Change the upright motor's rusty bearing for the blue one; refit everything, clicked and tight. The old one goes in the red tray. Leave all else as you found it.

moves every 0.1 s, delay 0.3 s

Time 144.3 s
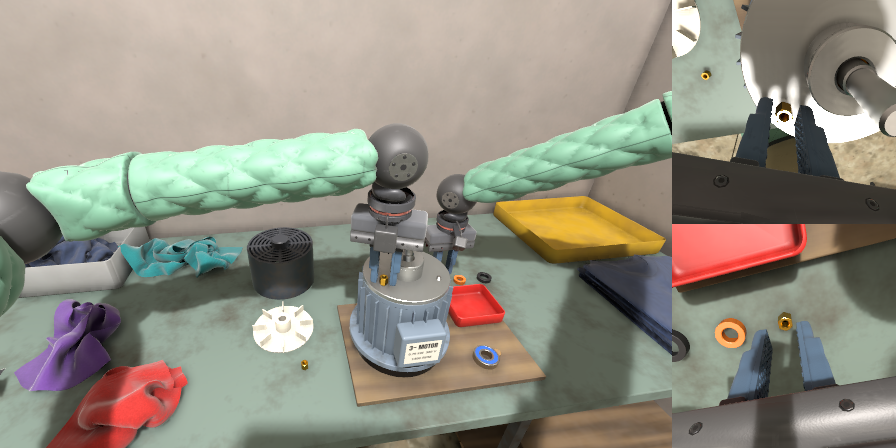C530 R565633413500600500401500486023e641508338 L518592358500600500590500457021e395549333

hold
L499498499500500500479
hold
hold
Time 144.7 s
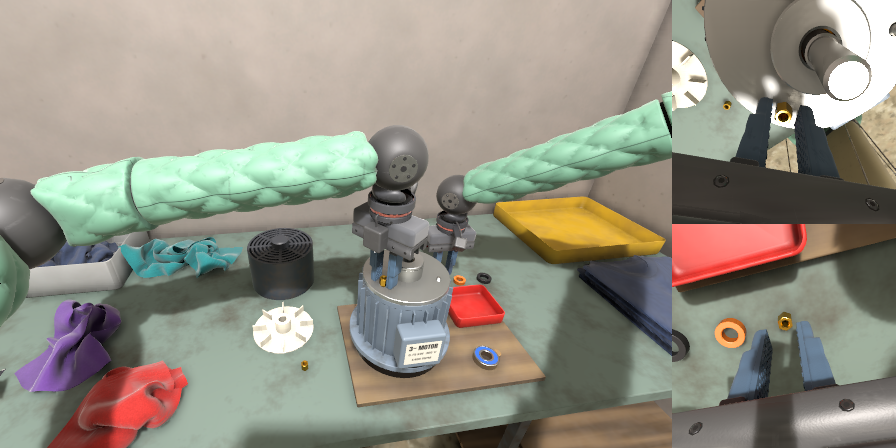C530 R565633413500600500401500486023e641508338 L518592358500600500573500432021e395551334

hold
hold
hold
L499499498500477500500e501497500
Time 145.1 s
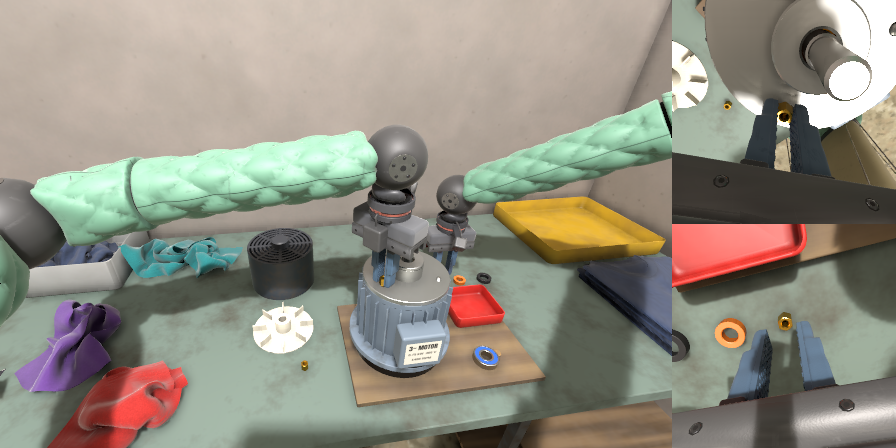C530 R565633414500600500401500486023e641508338 L518592358500600500573500432012e395551334

L499499498500454500500
L499499498500445500500
L499499498500444500500
L499499498500444500500e504495501
L499499498500444500500
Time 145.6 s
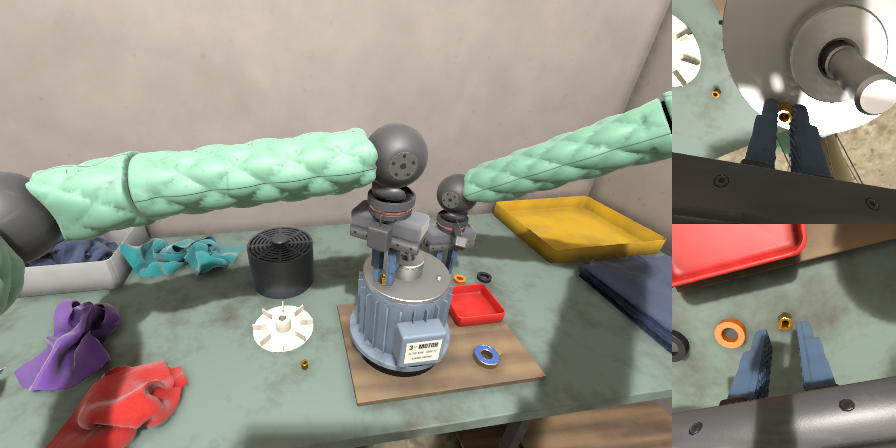C530 R565632413500600500401500486023e641508338 L518591358500600500591500458012e395548333

L499499498500444500500
L499499498500444500500e502494500
L499499498500444500500
L499499498500445500500
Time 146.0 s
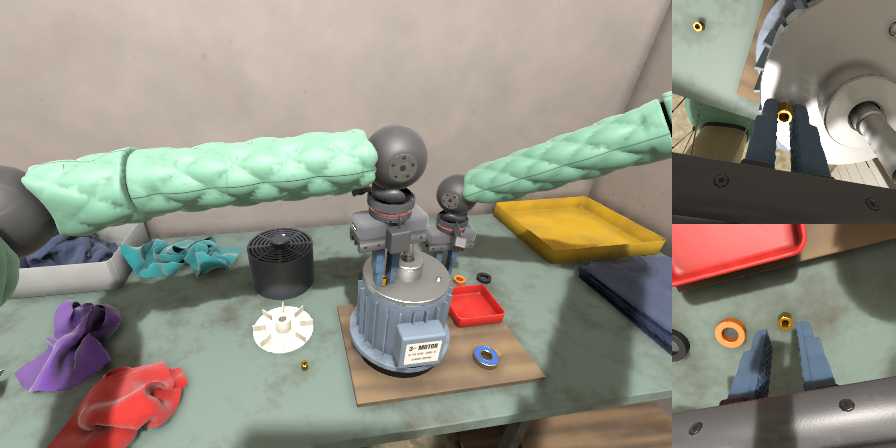C530 R565633414500600500401500486023e641508338 L518592358500600500588500548012e395545333

L499499498500444500500e503492500
L499499498500443500500
L499499498500444500500
L499499498500444500500e504492500
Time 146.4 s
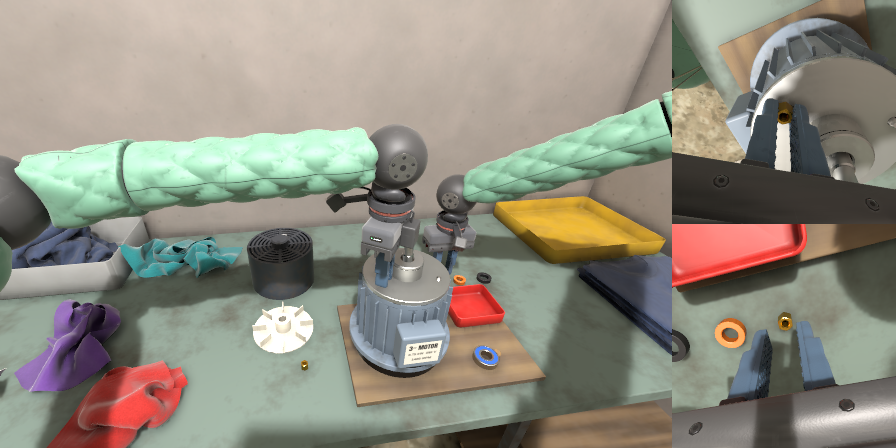C530 R565633413500600500401500486023e641508338 L518592358500600500525500597012e395541332

L499499498500443500500
L499499498500443500500
L499499498500443500500e504492500
L499499498500444500500
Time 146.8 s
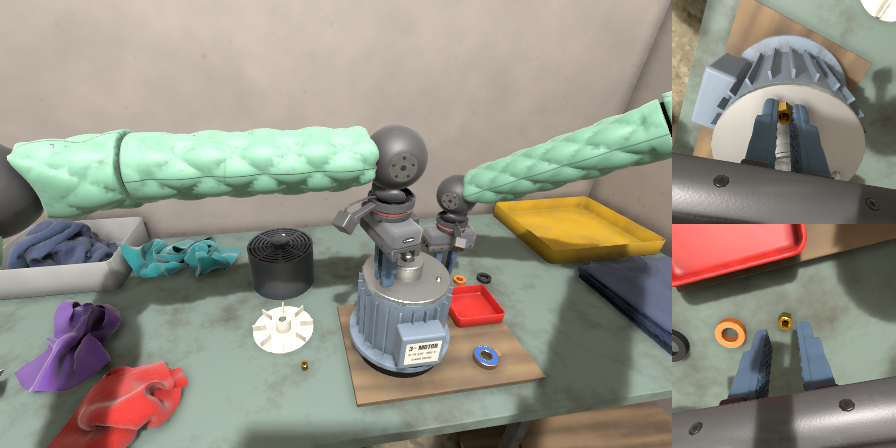C530 R565633413500600500401500486023e641508338 L518592358500600500446500584012e395536331

L499499498500444500500e504489499
L499499498500445500500
L499499498500444500500
L499499498500444500500e506488499
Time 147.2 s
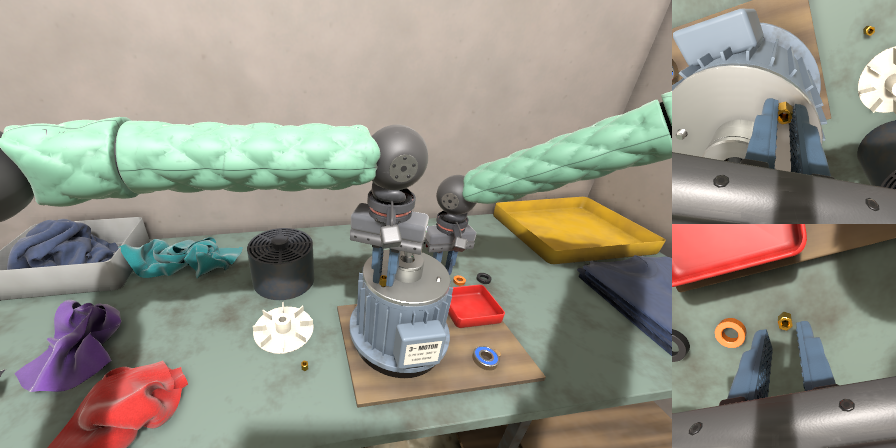C530 R565633413500600500401500486023e641508338 L518592358500600500401500517012e395531331

L499499498500445500500
L499499498500444500500e506486498
L499499498500449500500
L499499498500455500510
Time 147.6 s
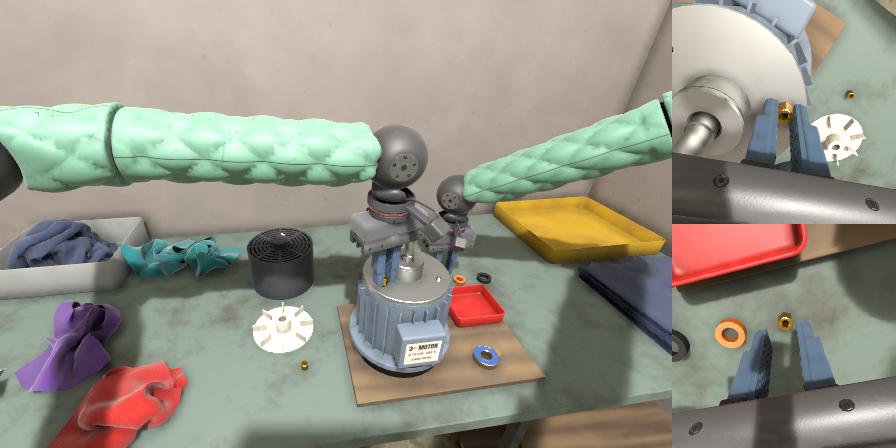C530 R565633413500600500401500486023e641508338 L518592358500600500421500439012e396524329

L499499498500472500509
L499499498500490500500
hold
L500498499500500500500
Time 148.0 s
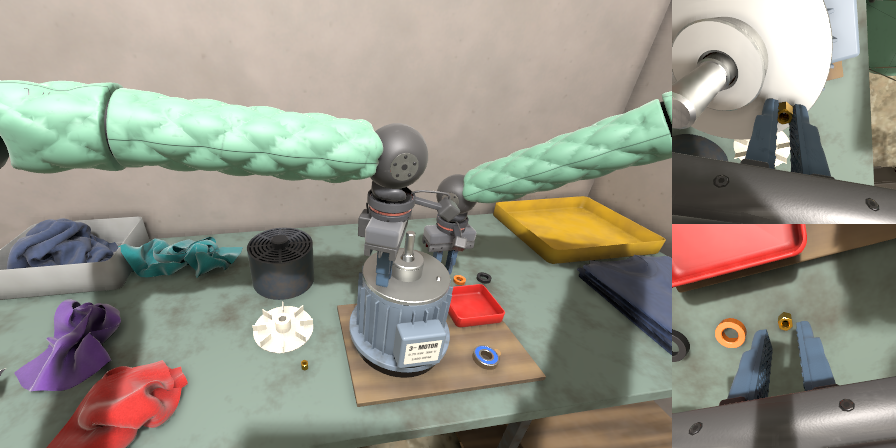C530 R565633414500600500401500486023e641508338 L518592358500600500478500402013e397518328

hold
hold
hold
L499498499500523500500e502509504
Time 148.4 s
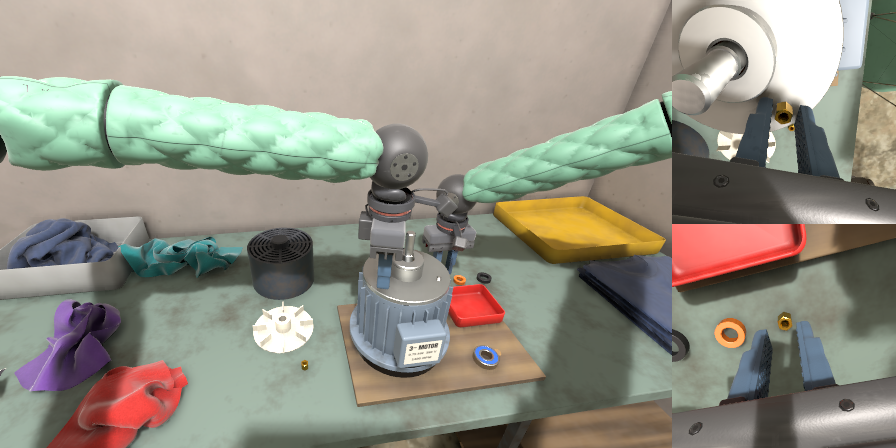C530 R565632414500600500401500486023e641508338 L518592358500600500482500402021e397518328

L499498499500546500500
L499499498500555500500
L499500498500556500500e500522506
L500499499500555500500
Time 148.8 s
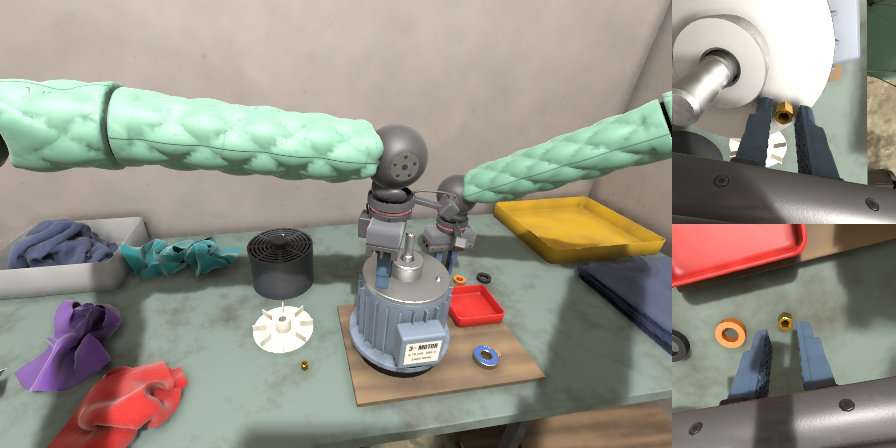C530 R565633414500600500401500486023e641508339 L518592358500600500452500412021e396521329

L500498498500556500500
L500498498500557500500e500520505
L499498499500557500500
L499499499500557500500
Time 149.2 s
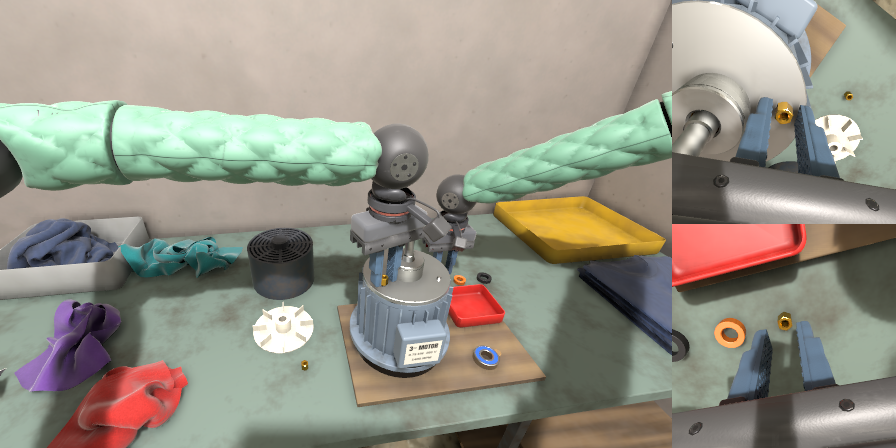C530 R565633414500600500401500486023e641508338 L518592358500600500403500475021e395528330

L499499498500556500500e502517504
L500499498500556500500
L500498499500556500500e504514504
L500499499500555500500
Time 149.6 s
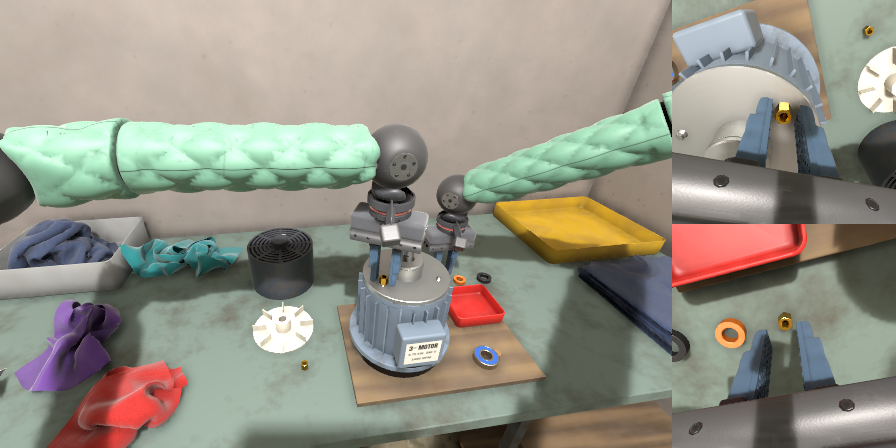C530 R565633414500600500401500486023e641508338 L518592358500600500417500555021e395534331

L499499498500555500500
L499499498500556500500e503514503
L499498499500556500500
L500498499500556500500
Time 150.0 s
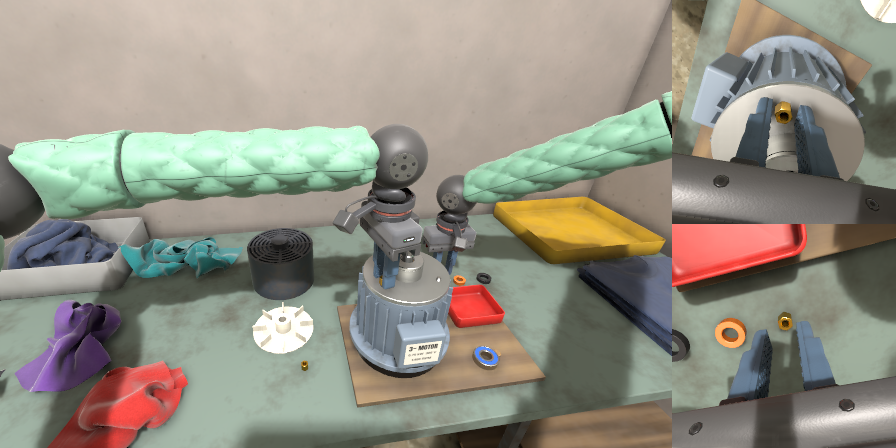C530 R565633414500600500401500486023e641508338 L518592358500600500483500599021e395540332

L500499498500556500500e504512503
L500499498500557500500
L499499498501557499500
L499499498500556499500e503512502
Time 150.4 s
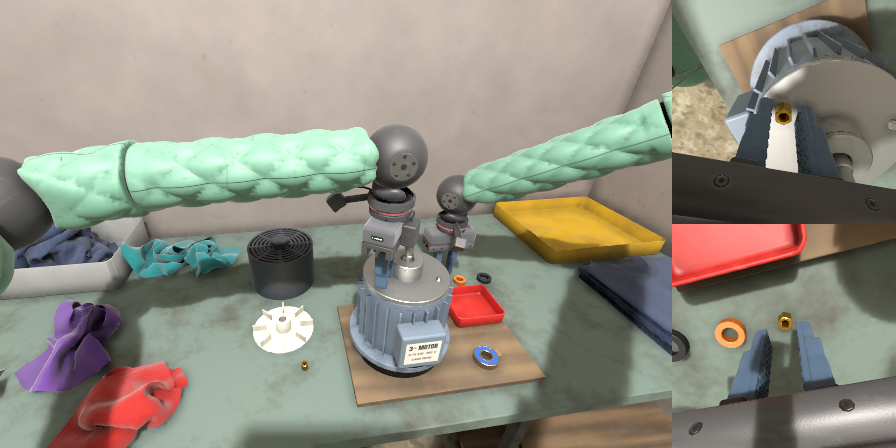C530 R565633414500600500401500486023e641508338 L518592358500600500552501586021e395543333

L499498499500555500500
L500498499500556500500
L500499498500555500500e505508502
L500499498500550500500
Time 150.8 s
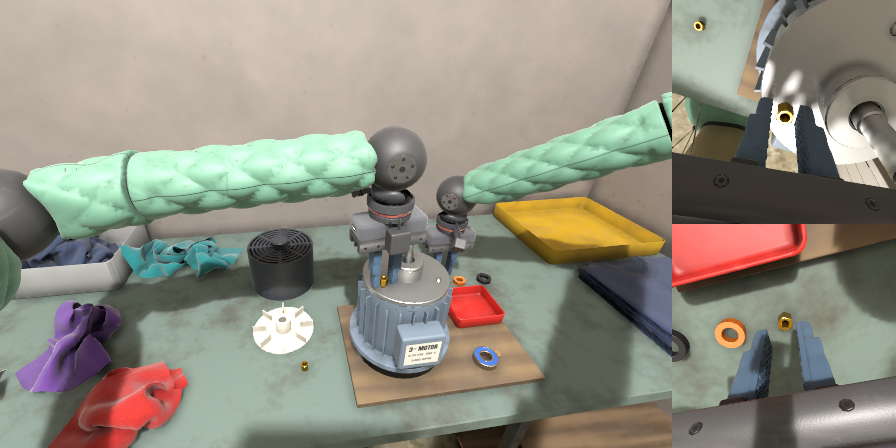C530 R565633414500600500401500486023e641508339 L518593358500600500600500509021e395548333

L499498499501541500500
L499498499500525500500
L499498498500509500500
hold
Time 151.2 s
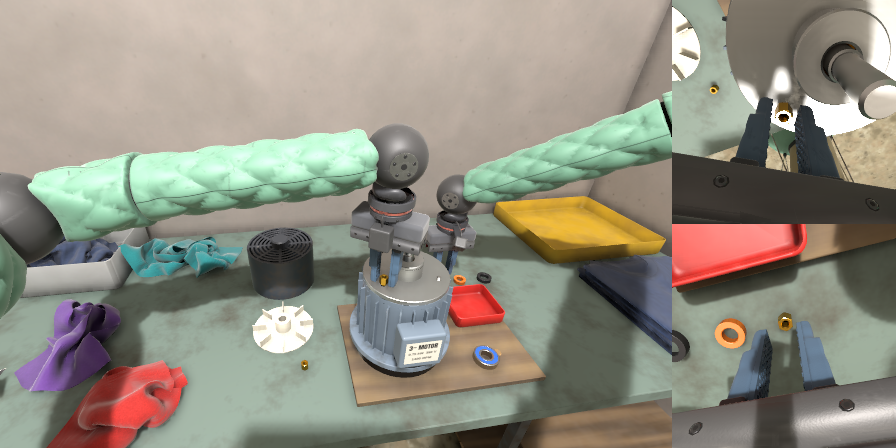C530 R565633413500600500401500486023e641508338 L518592358500600500581500442021e395549334

L500499499500500500479
hold
hold
L499498498
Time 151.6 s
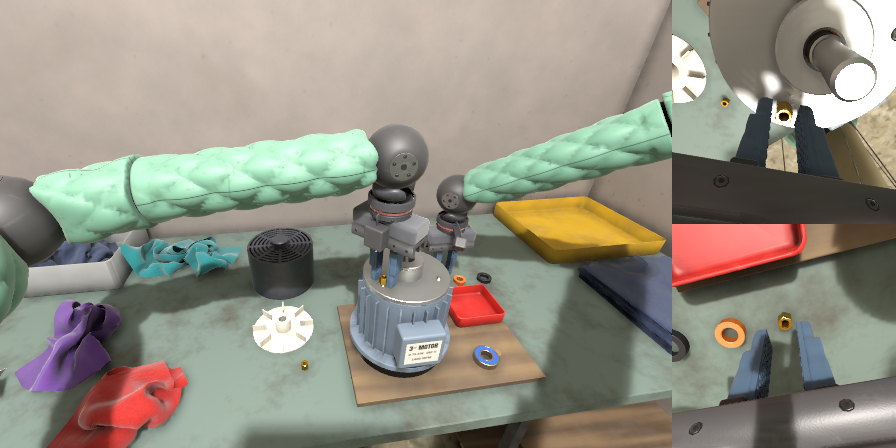C530 R565633414500600500401500486023e641508338 L518592358500600500576500435021e396550334

hold
hold
L499498498501477500500
L499498498501454500500e500497500
L499498498500445500500
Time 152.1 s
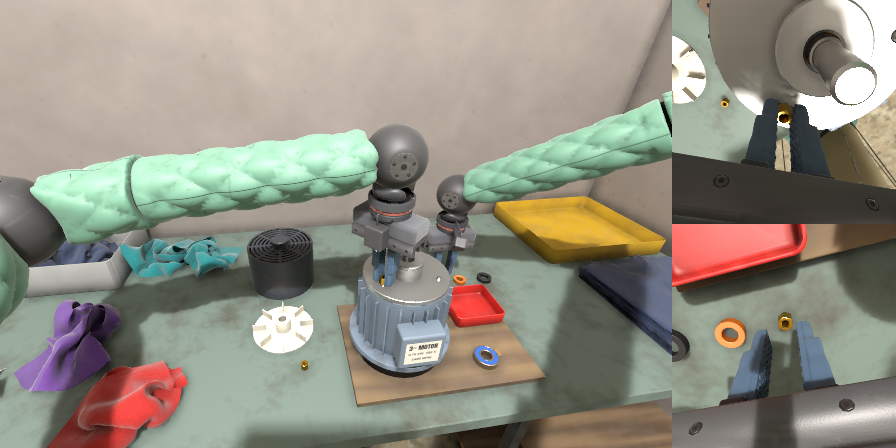C530 R565633413500600500401500486023e641508338 L518592358500600500576500435012e395550333

L499498498500443500500
L499498498500444500500e501494500
L499498498500445500500
L500498498500444500500
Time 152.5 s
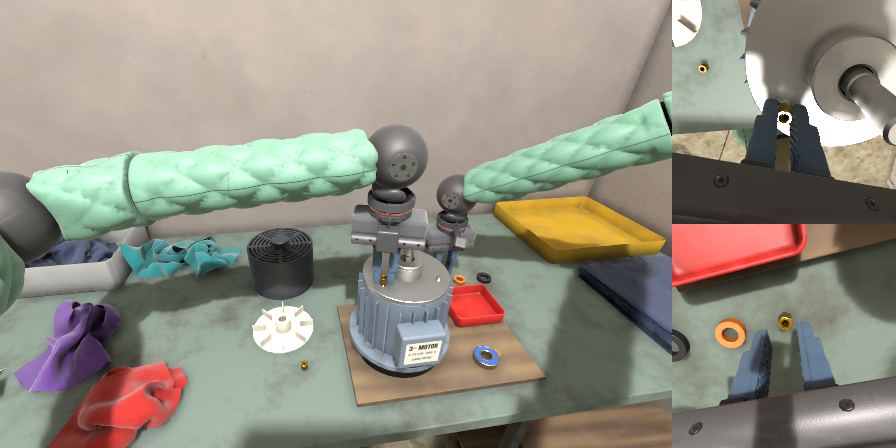C530 R565633413500600500401500486023e641508338 L518592358500600500600500503012e395548333

L500498498500444500500e502494500
L500498498500444500500
L500498498500443500500
L500498498500444500500
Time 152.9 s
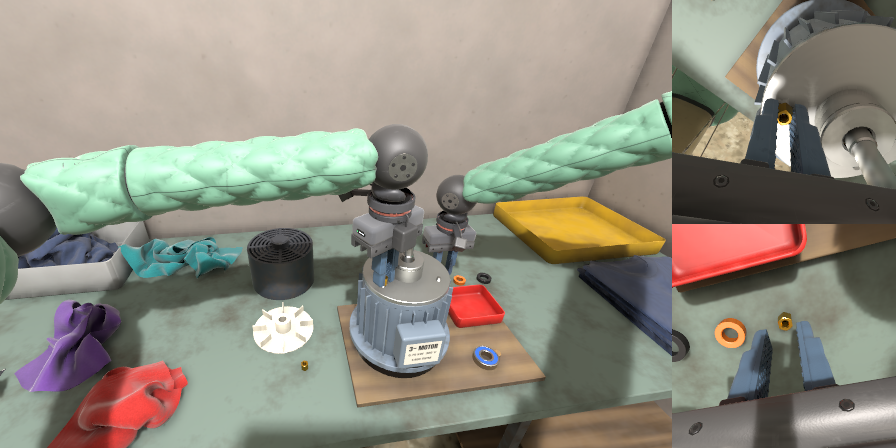C530 R565633413500600500401500486023e641508338 L518592358500600500566500575012e395544333

L500498498500445500500e503492500
L500498498500444500500
L500498498500444500500
L500498499500443500500e504492500
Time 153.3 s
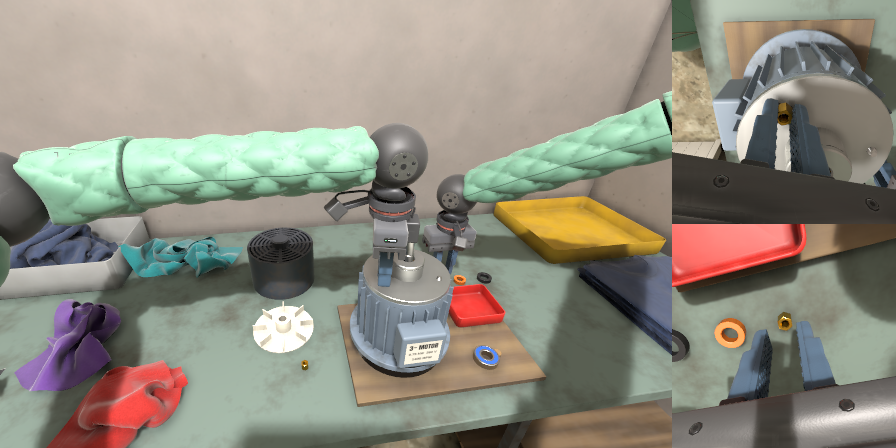C530 R565632413500600500401500486023e641508338 L518592358500600500489500599012e395540332

L500498499500444500500
L500498499500445500500
L500498499500445500500e503489499
L499498499500445500500
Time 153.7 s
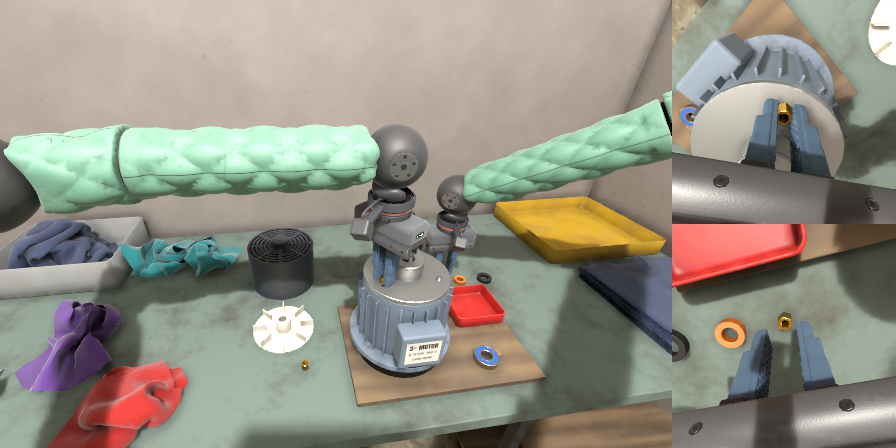C530 R565633414500600500401500486023e641508338 L518592358500600500420500559012e395535332

L499498499500444500500
L499498499500443500500e505489499
L499498499500444501500
L499498499500444501500
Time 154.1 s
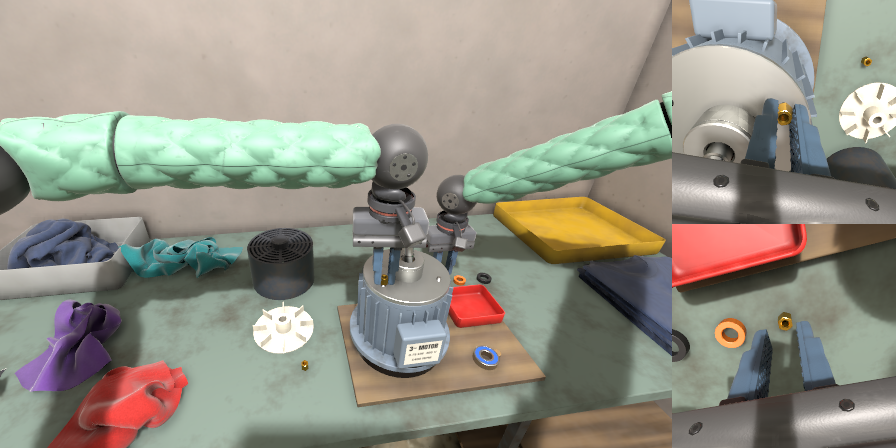C530 R565633414500600500401500486023e641508339 L518592358500600500402500482012e395529330

L499498499500444500500e506486498
L499498499500448500500
L499498499500454500510
L499498499500472500509
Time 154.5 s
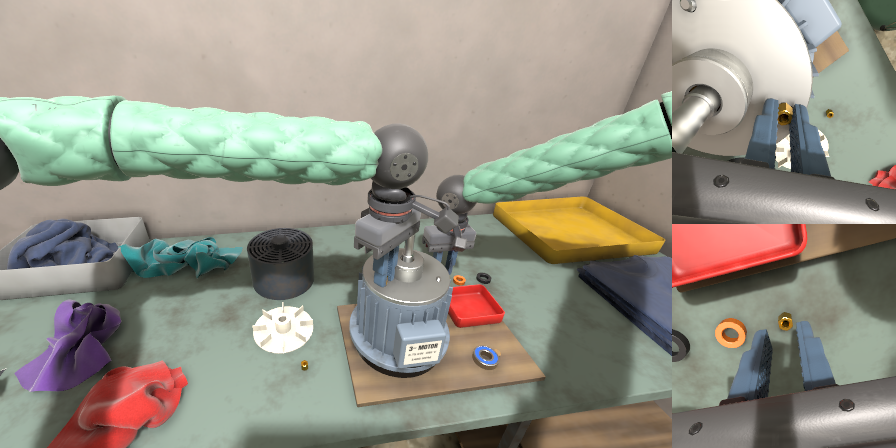C530 R565633414500600500401500486023e641508339 L518592358500600500446500416012e396522329

hold
hold
hold
hold
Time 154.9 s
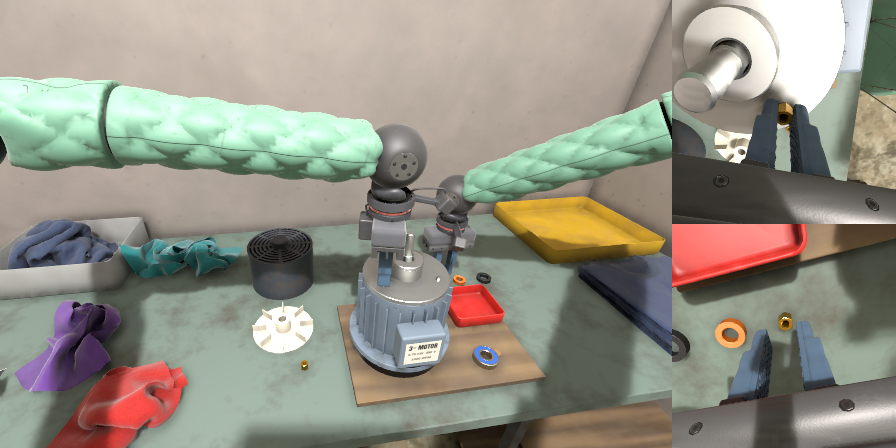C530 R565633414500600500401500486023e641508339 L518592358500600500487500401012e396518328

hold
hold
L500498498501523500500
L500498498501545500500e501518506
L499499498500556500500
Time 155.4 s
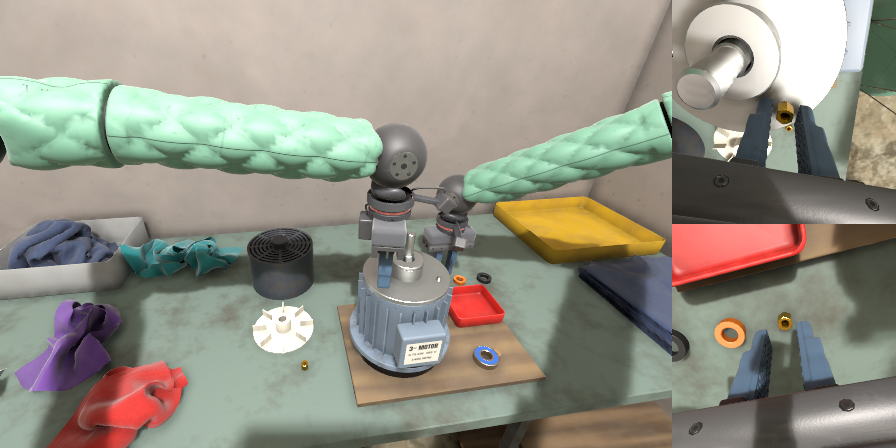C530 R565633414500600500401500486023e641508338 L518592358500600500486500401021e397518328

L499499499500555501500e500520506
L499499499500556500500
L500499498500557500500
L499499498500555500500e502519505
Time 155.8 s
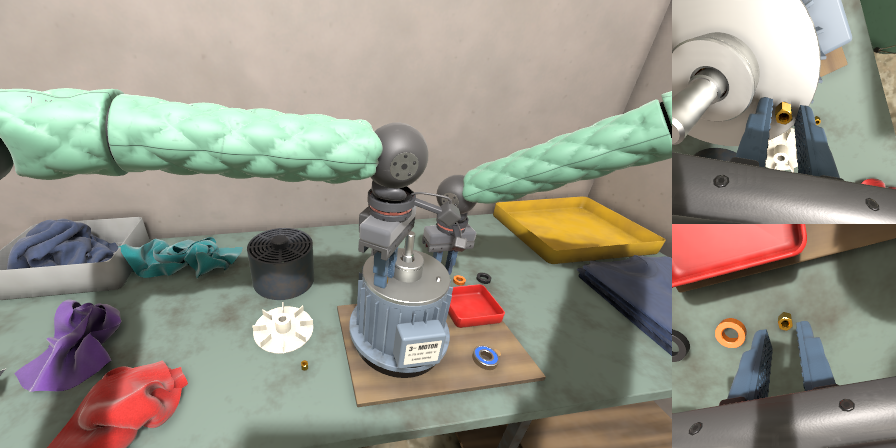C530 R565633414500600500401500486023e641508339 L518592358500600500431500428021e396525329

L499498498500556500500
L500498498500556500500
L500499499500556500500e502516504
L500499499500555500500
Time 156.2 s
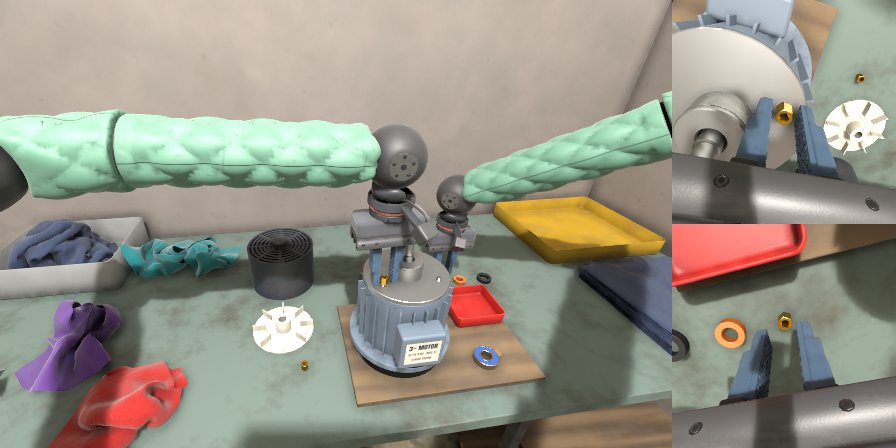C530 R565633413500600500401500486023e641508338 L518592358500600500400500502021e395532331

L499499499501556500500
L499499498500556500500e504516504
L499498498500556500500
L500498499500556500500
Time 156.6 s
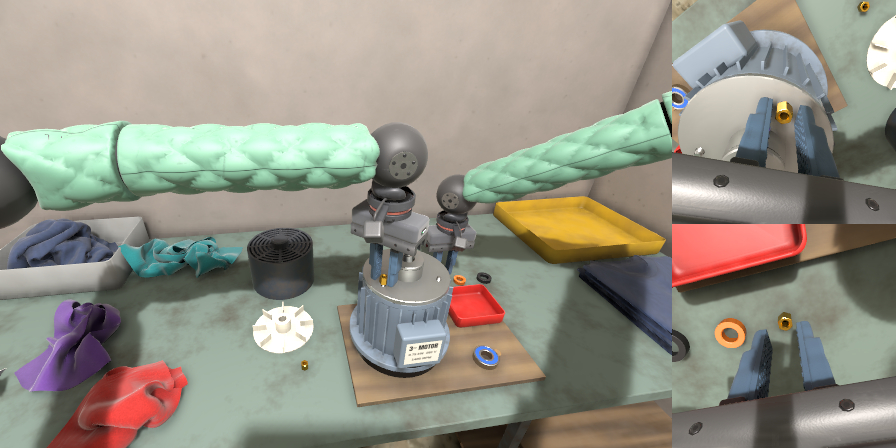C530 R565633414500600500401500486023e641508338 L518592358500600500433500574021e395537332

L500499498501557500500e504513503
L500499498501557500500
L499498498500556500500
L499498499500555500500e502511502
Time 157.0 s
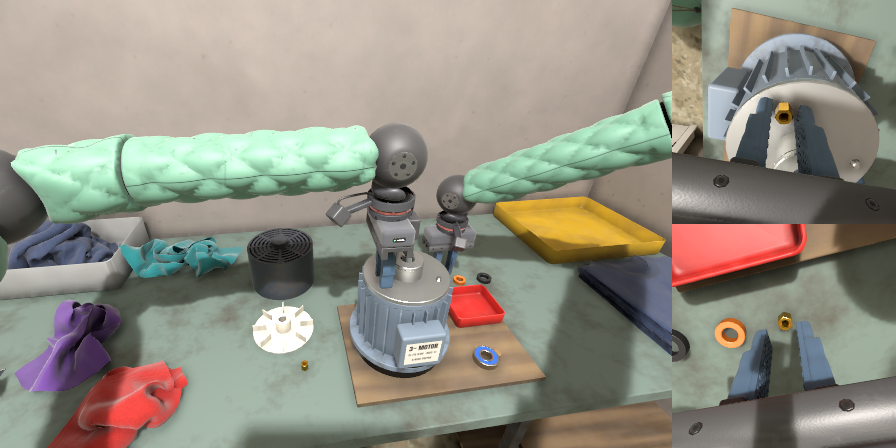C530 R565633414500600500401500486023e641508338 L518592358500600500498500600021e395541332

L499499499500557500500
L500499499500556500500
L500499498500555500500e503509502
L499498498500556500500
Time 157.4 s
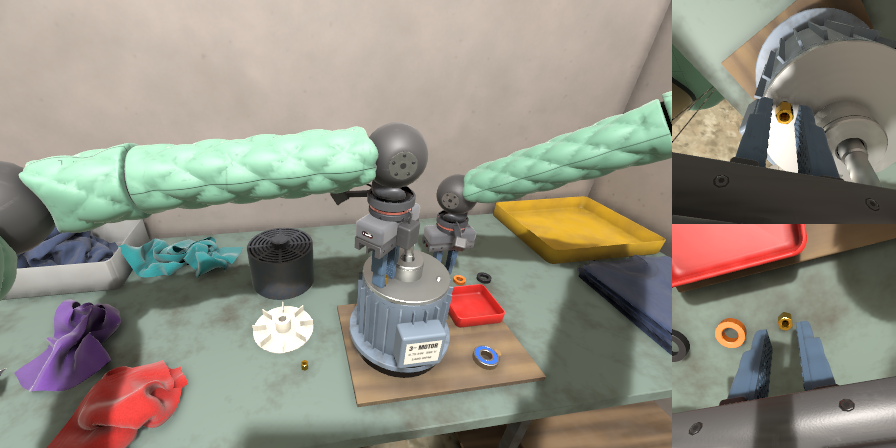C530 R565632413500600500401500486023e641508338 L518591358500600500580500560021e395545333

L499498498500555500500
L500499498500549500500
L500499499500541500500
L499499499501525500500e502504501
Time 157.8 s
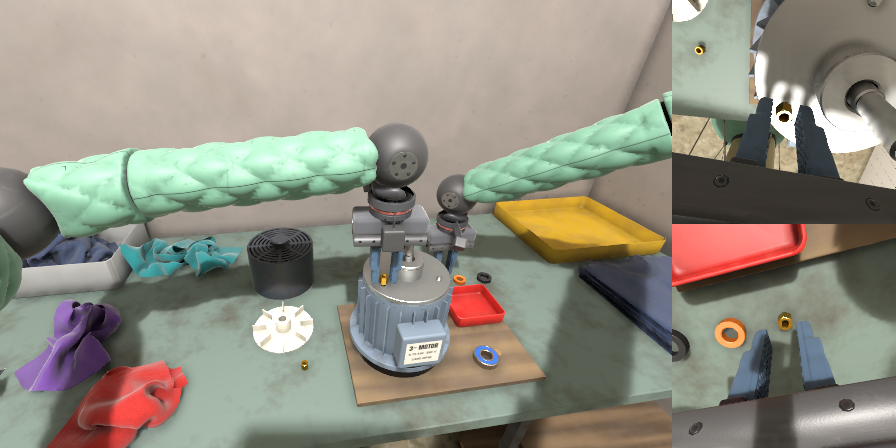C530 R565632414500600500401500486023e641508338 L518591358500600500599500483021e395548333

hold
hold
L500498498500499500479
hold
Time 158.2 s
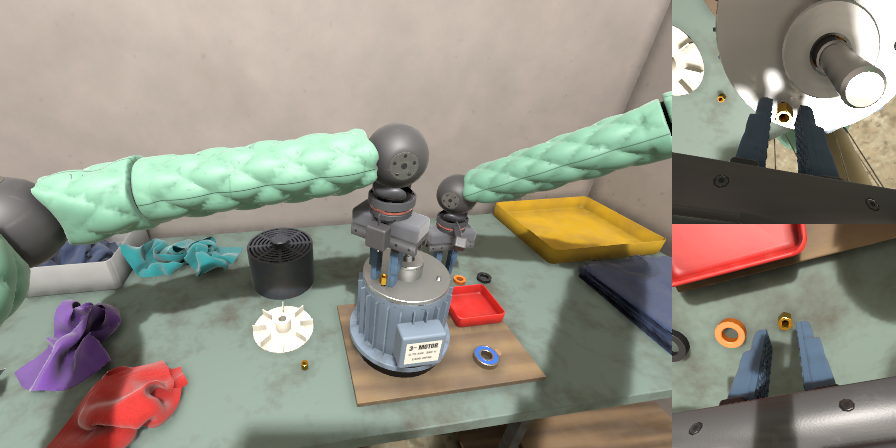C530 R565633413500600500401500486023e641508338 L518592358500600500580500440021e396550334

hold
hold
hold
hold
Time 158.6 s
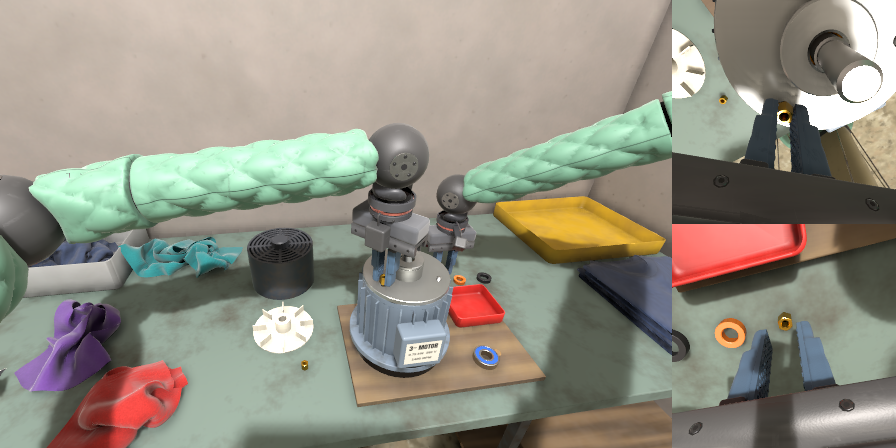C530 R565633414500600500401500486023e641508338 L518592358500600500579501439012e396550334

hold
L500498499500478500500
L500498499500455499500
L500498499500444499500e501496500
L499498499500444500500
L499498499500444500500
L499498499500444500500e501495500
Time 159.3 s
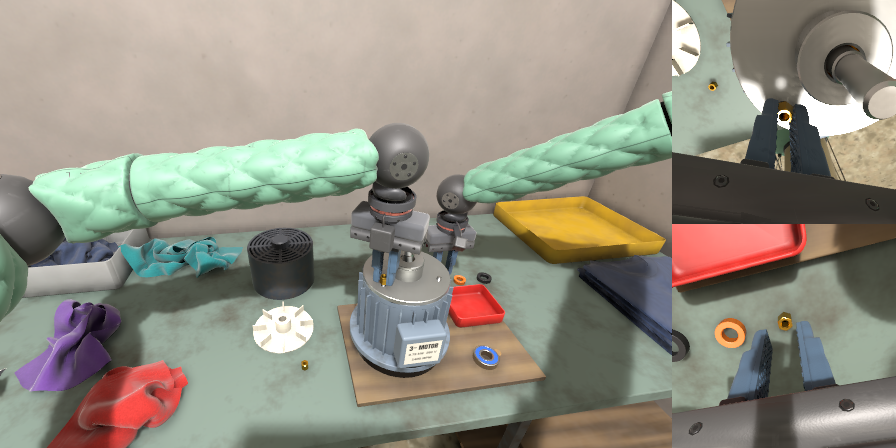C530 R565633414500600500401500486023e641508338 L518592358500600500597500477012e395548333

L499498499500445500500
L499498499500444500500
L499498499500443500500e503492500
L499498499500444500500
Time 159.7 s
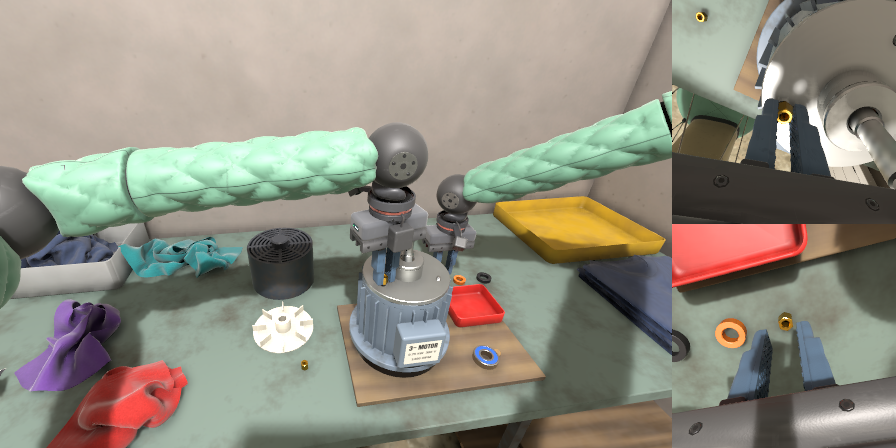C530 R565633414500600500401500486023e641508338 L518592358500600500588500547012e395546333

L499498499500445500500
L499497499500443500500
L499497498500443500500e504491500
L499497498500443500500
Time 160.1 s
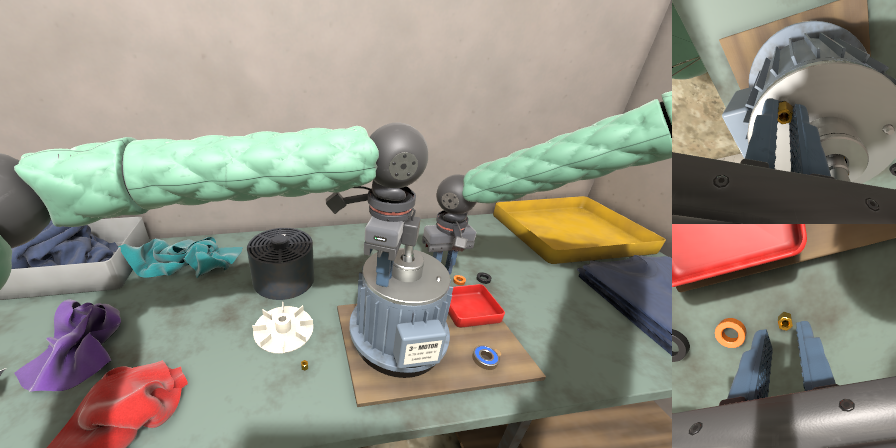C530 R565633414500600500401500486023e641508339 L518592358500600500516500599012e395541332

L499497498500444500500
L499497498500444500500e505491500
L499497498500444500500
L499497498500445500500e504489499
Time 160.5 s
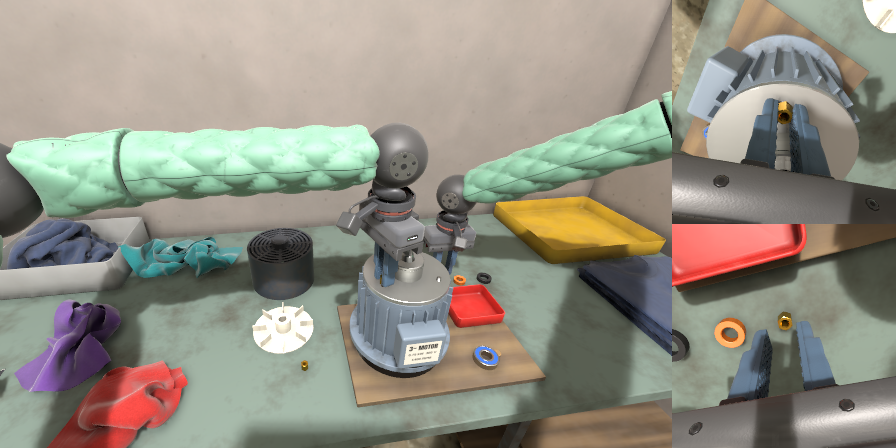C530 R565633413500600500401500486023e641508338 L518592358500600500438500579012e395537332

L499497498500444500500
L499497498500444500500
L499497498500444500500e505487499
L499497498500445500500
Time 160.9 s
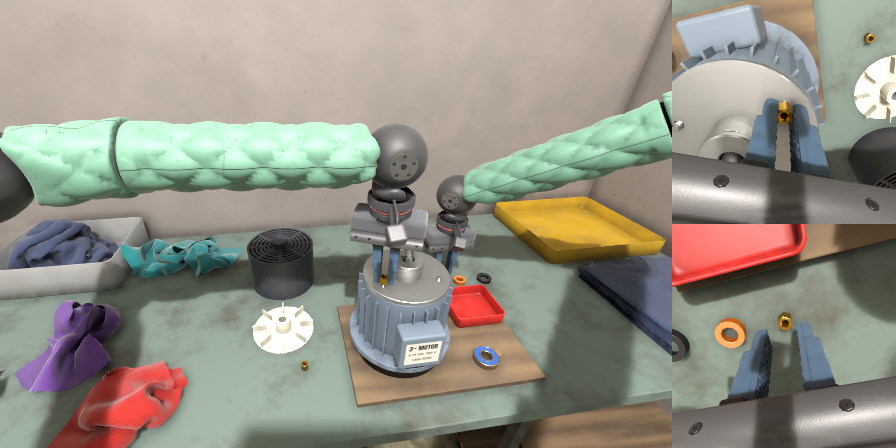C530 R565633413500600500401500486023e641508338 L518592358500600500400500508012e395530330

L499497498500444500500
L500497498500445500500e506487498
L500497498500447500500
L500497498500454500500
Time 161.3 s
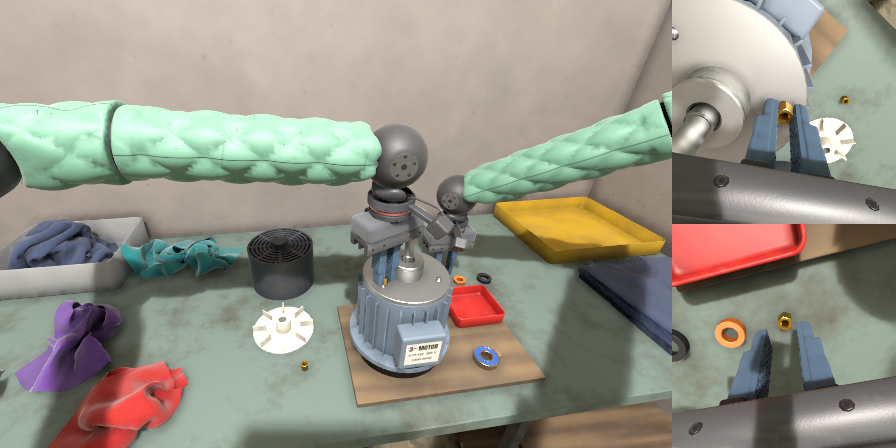C530 R565633413500600500401500486023e641508338 L518592358500600500426500433012e396524329

L500496498500472500500
hold
L499497499
L499498499
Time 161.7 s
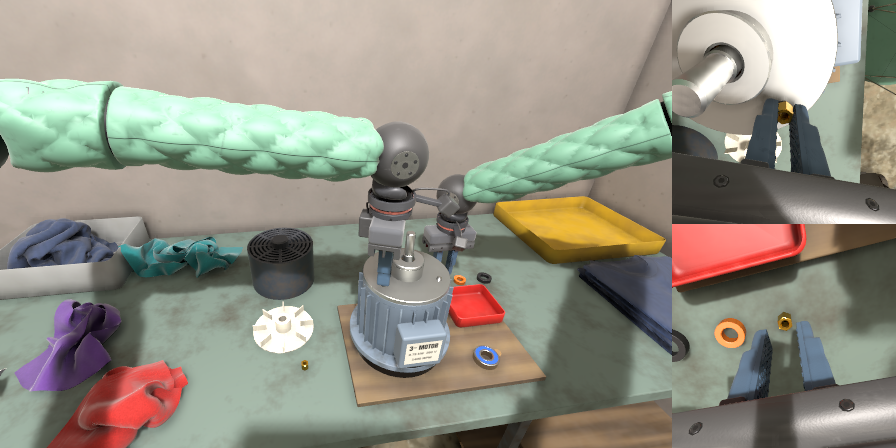C530 R565633413500600500401500486023e641508338 L518591358500600500488500401012e397518328

hold
hold
hold
R500485498 L499488498
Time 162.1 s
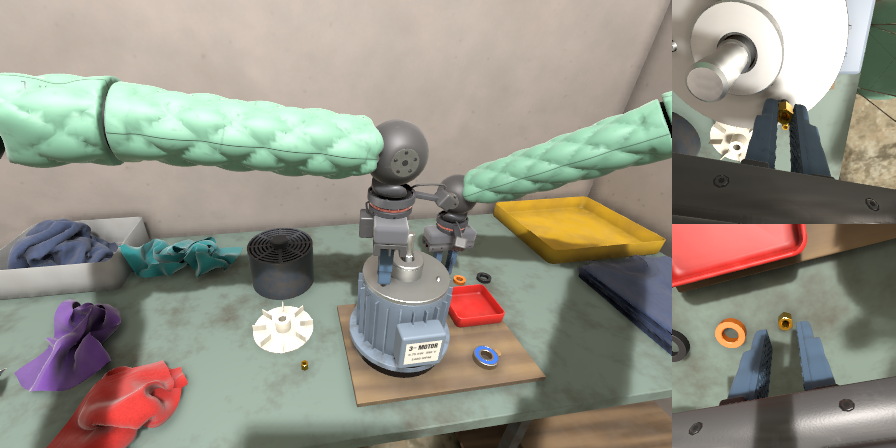C530 R565633414500600500401500486023e641508338 L518591358500600500491500400012e397517328

R500471499 L499478498e503491498
R499456498 L498469498
R499448498 L495467497500503500500
R499444498 L483473496500513500500
R499445498 L470484495500524500500
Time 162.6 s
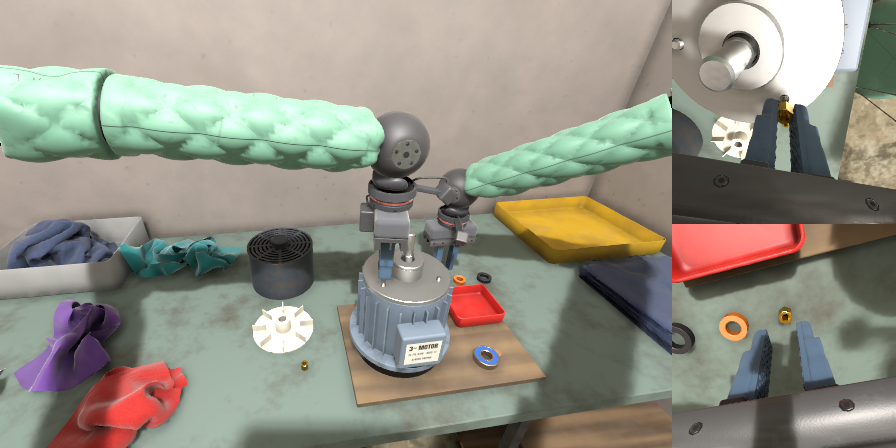C530 R565625413500600500401500486023e643505334 L518585357500600500491500400012e397513326

R497445497 L456494493500533500500
R495445495 L449502491500539500500
R493445491 L447510490500542500500e455527486
R492446487 L449516490499541501500
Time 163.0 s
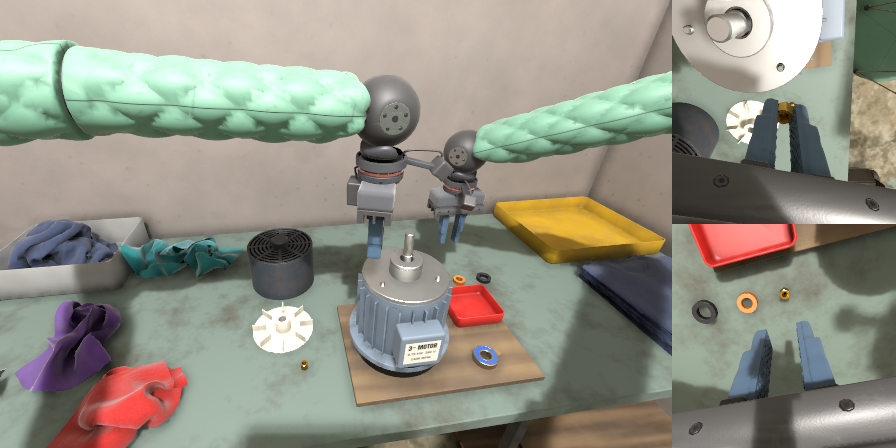C530 R564602413500600500401500486023e646499327 L509576357500600501467500406012e384515322

R488450481 L454523491500537501500
R484455475500500500540 L459531492500533501500
R478463469500500500540 L465539493500528500500
R473472464500500500540 L472544495500523500500e478534491
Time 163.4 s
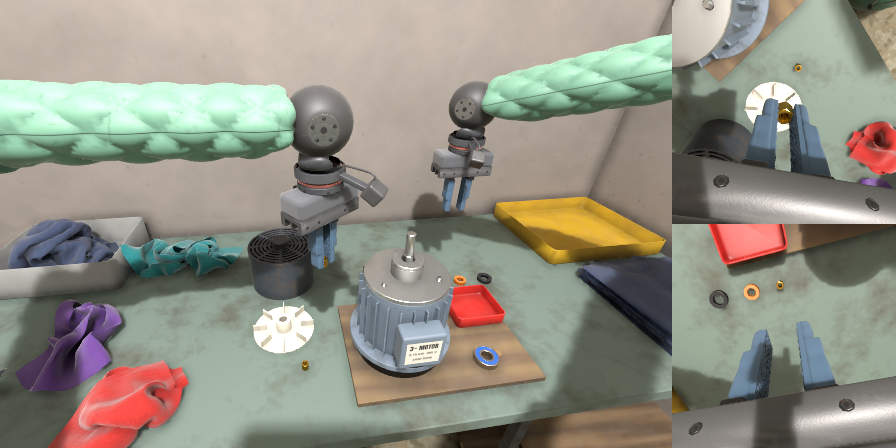C530 R562580410500600500401500486023e648492320 L488582353500600500420500440012e365526314

R469482459499500500528 L479549496500517500500e484532494
R468489457 L485550496500512500500
R468494455 L490553497500508500500
R468496456500500500500 L494551498500504501500
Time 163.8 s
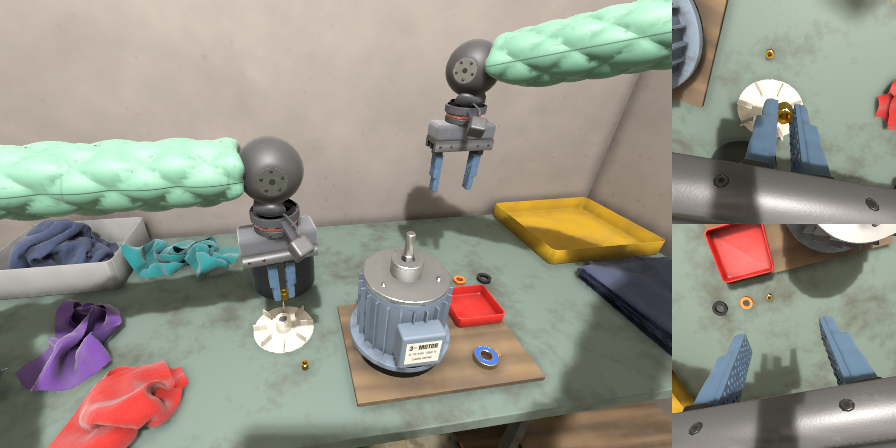C530 R552566397500600501401500486076e647485315 L474599351500600500403500475012e354539310

R468497456 L498553499e503531505
R470499459e481481502 L499551499501501500500e503529504
R478504470 L499540499
R486508481 L499529498
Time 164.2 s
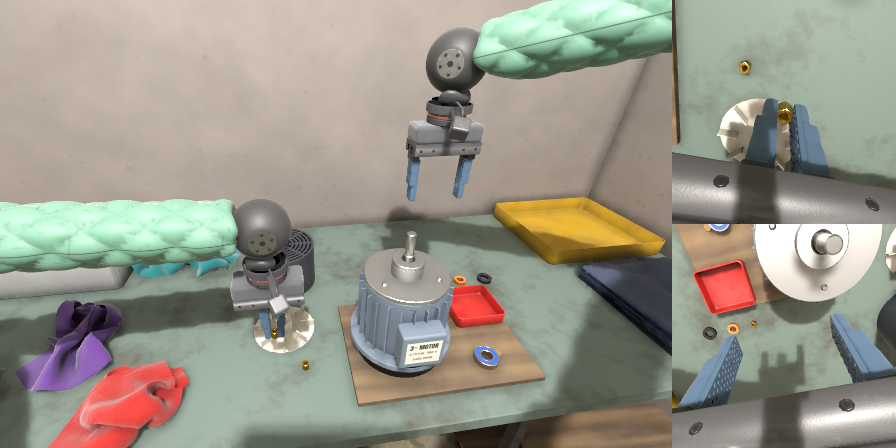C530 R539564378500600500401500486076e642478312 L471622351500600500401499486012e353553310

R493507491 L500519499
R498502496 L501511499500500500511
L500504499
R500498498
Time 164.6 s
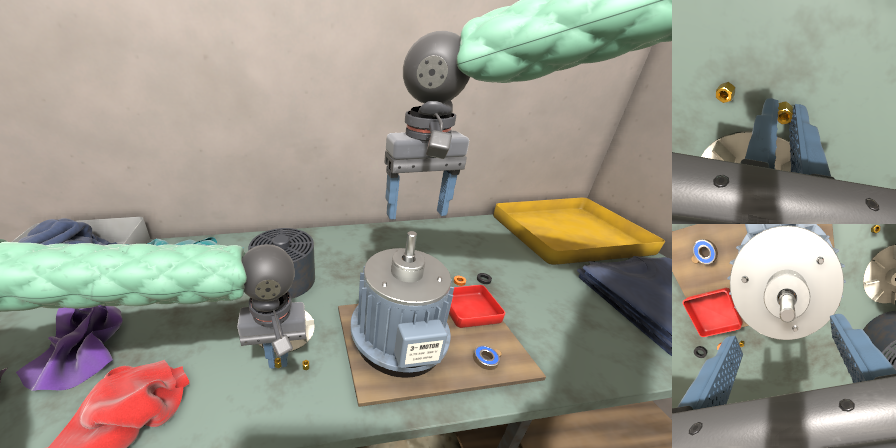C530 R531567368500600500401500486076e639474312 L471639351500600500401500486012e354561311

hold
L499497499
L500489499
L500482499
